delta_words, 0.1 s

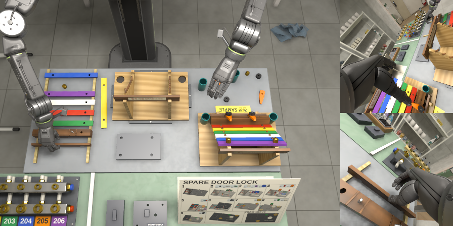R -461 1172 287, 0 100 0, 0 0 -100, 21, tips 13 22 105, 20 56 105, 5 56 106, -8 33 56, -18 33 50. L 169 912 434, 0 99 -10, 56 8 82, 81, tips 13 10 103, 18 -89 104, 3 -90 105, -11 -90 102, -24 -88 86. Base. Camera 1246, 0 94 34, 100 0 0

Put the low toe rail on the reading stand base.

R down 4 near 1 tipaway 0 open 1t500500500i499500501m500500500l500500500 L right 0 B500500500
